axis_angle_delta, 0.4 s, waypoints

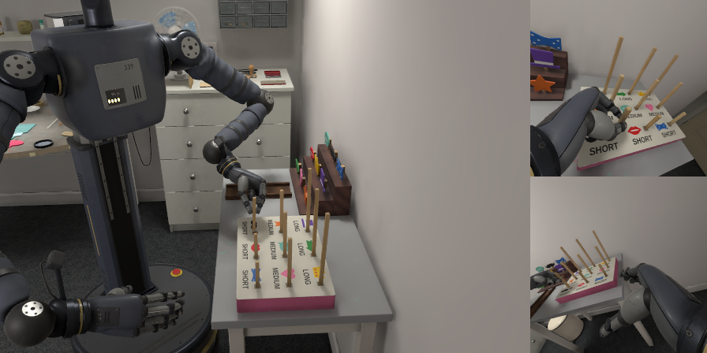R 545 -212 126, -39 80 -46, 88 47 8, 96, tips 15 -12 123, 21 106 124, 4 106 125, -13 107 122, -28 104 102. L 441 162 113, 62 -53 -57, -64 -77 1, 0, tips 16 -37 124, 16 -56 126, 6 -45 62, -10 -43 56, -22 -42 51. Base. Camera 1164 -497 719, -64 62 -46, 70 71 -1

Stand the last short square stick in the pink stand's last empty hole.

right position: 0.0 0.0 0.0
left position: 0.1 0.0 -0.5; rotation: 0.65 -0.21 0.73 2.1; thumb: 0.2 -1.2 -0.4; index: 0.2 1.2 -0.4; middle: 0.0 0.0 0.0; ring: 0.0 0.0 0.0; little: 0.0 0.0 0.0
base: 0.0 0.0 0.0
